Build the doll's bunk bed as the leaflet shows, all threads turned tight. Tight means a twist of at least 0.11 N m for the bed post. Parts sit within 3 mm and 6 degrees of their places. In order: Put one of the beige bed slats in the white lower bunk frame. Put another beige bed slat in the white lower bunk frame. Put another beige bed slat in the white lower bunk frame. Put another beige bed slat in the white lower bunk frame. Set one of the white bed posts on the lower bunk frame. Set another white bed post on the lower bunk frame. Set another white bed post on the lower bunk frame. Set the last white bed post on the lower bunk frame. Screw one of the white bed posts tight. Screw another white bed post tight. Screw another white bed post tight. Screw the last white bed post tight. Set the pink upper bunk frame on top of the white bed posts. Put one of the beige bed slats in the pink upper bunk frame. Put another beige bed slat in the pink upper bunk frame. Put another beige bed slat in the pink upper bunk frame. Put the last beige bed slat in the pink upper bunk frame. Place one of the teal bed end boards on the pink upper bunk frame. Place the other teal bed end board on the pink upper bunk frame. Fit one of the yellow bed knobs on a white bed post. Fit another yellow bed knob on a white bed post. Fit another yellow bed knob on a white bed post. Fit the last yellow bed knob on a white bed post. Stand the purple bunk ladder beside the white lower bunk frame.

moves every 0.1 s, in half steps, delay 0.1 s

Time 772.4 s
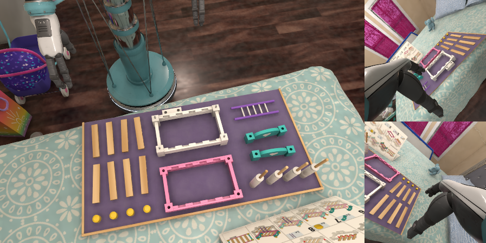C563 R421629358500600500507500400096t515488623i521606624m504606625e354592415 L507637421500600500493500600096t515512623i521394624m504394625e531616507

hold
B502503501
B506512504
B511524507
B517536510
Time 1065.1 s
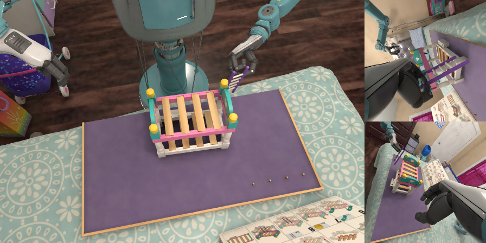C563 R416624346500600500591500458034t515522625i524571625m506571625e359611404 L541671377504540408599509508000t517464606i519445608m506456565e611627467

L397504485492518487500e479534410
L397506485492516489500e470532406
L397504483492514491500e460536406
L397506481495512493500
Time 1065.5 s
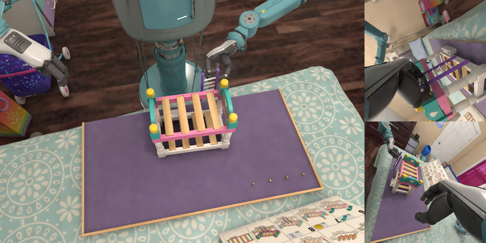C563 R416624346500600500591500458034t515522625i524571625m506571625e359611404 L518672374495533406600500495000t517464606i519445608m506456565e605636448

L400506476497508494500
L403504473t501498499i501505497
L420506472
L450512471
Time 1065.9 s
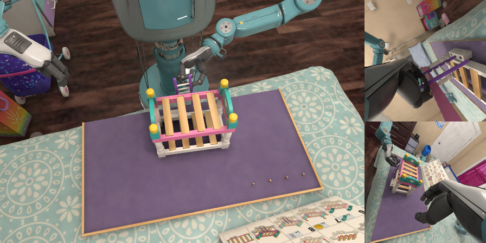C563 R416624346500600500591500458034t515522625i524571625m506571625e359611404 L497673369491531405599497490000t518465606i519445608m506456565e591643430

L477514476
L494508489
L500502498
hold
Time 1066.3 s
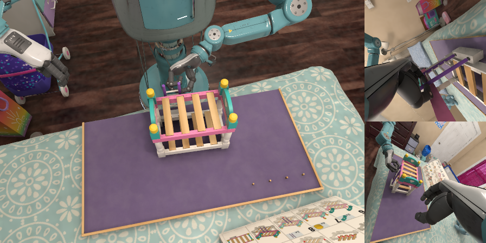C563 R416624346500600500591500458034t515522625i524571625m506571625e359611404 L492675365491531405599497490000t518465606i519445608m506456565e588645428

hold
L500504498496502503500
L499506496494504503500
L500506498
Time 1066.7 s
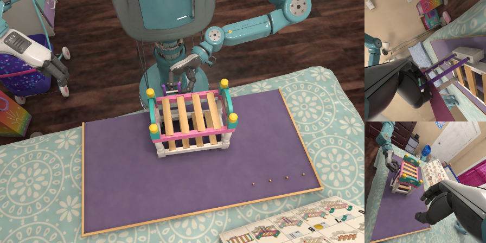C563 R416624346500600500591500458034t515522625i524571625m506571625e359611404 L492676364490529405599498489000t518465606i519445608m506456565e588646429

hold
hold
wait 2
L500504500500498500500
L498508500
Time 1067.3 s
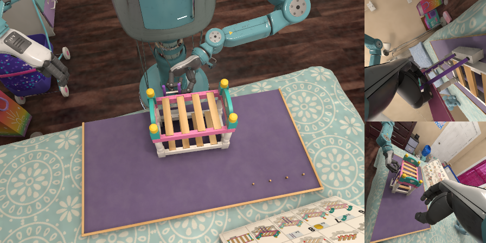C563 R416624346500600500591500458034t515522625i524571625m506571625e359611404 L492676364490529405599498489000t518465606i519445608m506456565e588647429

L498512500
L500512500
L500510500
L500508500
